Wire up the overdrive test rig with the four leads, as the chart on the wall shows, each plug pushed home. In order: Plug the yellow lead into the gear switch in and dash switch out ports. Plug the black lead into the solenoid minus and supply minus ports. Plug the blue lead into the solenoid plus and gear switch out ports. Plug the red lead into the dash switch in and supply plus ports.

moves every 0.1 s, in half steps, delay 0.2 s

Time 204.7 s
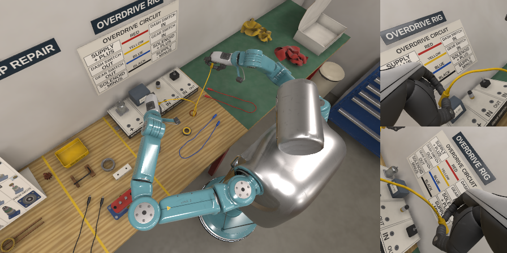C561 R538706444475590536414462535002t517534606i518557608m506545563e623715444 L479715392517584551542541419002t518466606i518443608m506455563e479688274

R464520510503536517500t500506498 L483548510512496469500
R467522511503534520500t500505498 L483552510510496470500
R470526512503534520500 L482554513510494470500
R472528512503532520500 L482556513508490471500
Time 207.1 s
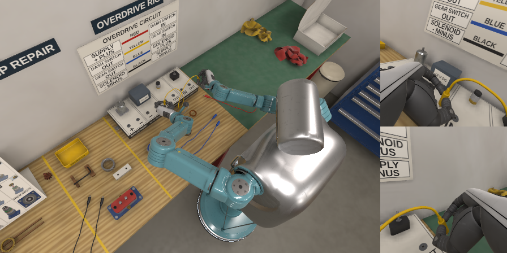C561 R529757468437569535525476594002t517534606i518557608m506545563e625747421 L485760429496545589600501504002t518466607i519443608m506455563e489701333

hold
hold
L500500507
L499502517
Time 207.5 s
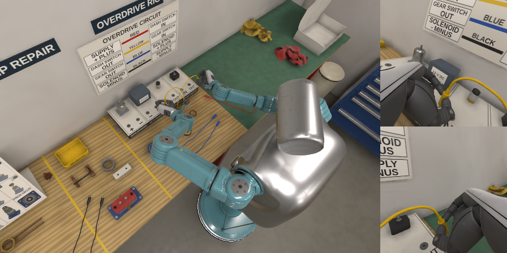C561 R529757468436569535525476594002t517534606i518557608m506545563e625747421 L485761430495546589600501505002t518466607i519443608m506455563e490702334

L499506533
L500514542498502501500
L500524542
L499532533499502503500t500493497
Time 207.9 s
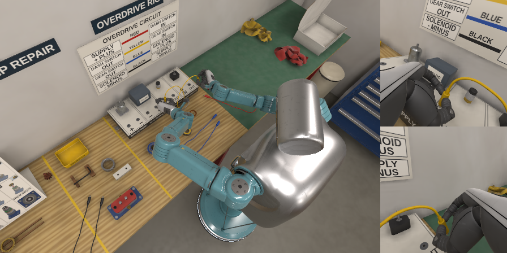C561 R529757468437569535525476594002t517534606i518557608m506545563e625747421 L485762435495545589600501504002t518466607i519443608m506455563e492703337

L498532520t500492496i501509495
L498528508t501490495i502510494
L499520503t500494497i501507496
L500514500
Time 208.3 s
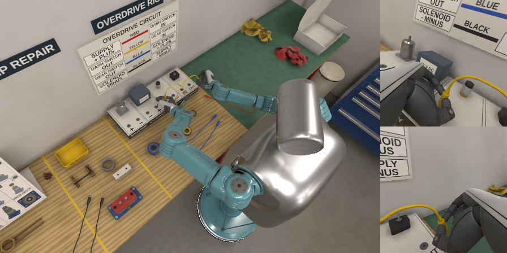C561 R529757468437569535525476594002t517534606i518557608m506545563e625747421 L485768441496546589600503503001t518466607i518443608m506455563e498708342

L502510499i501507496
L502506499
L502504499
hold
